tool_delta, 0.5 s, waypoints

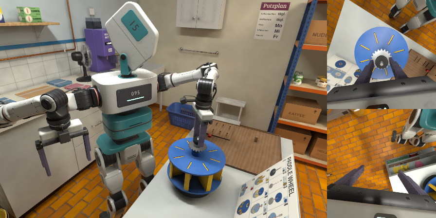R -335 508 556, 0 100 0, 80 0 59, 128. L 175 506 729, 0 100 0, -16 0 99, 58. Base. Camera 768, 1 44 90, 100 -3 0

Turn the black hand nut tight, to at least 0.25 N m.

R500500500 L500500500500501465448 B500500500
